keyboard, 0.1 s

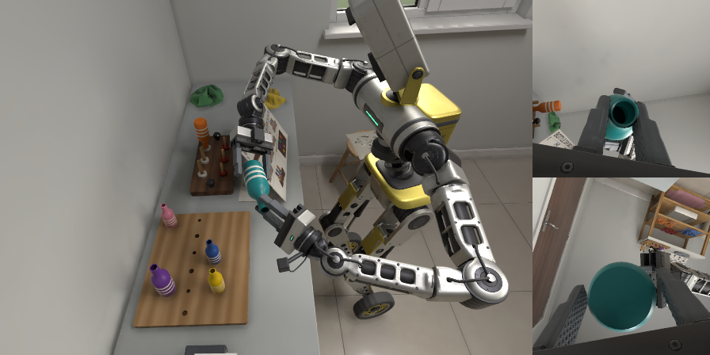R -65 593 577, 3 35 -94, 84 50 21, 73. L -38 592 474, -73 -20 65, 33 -94 8, 24. Base. Camera 1003, -4 73 69, 100 5 0

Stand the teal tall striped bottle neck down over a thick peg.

R> x38 L> x10
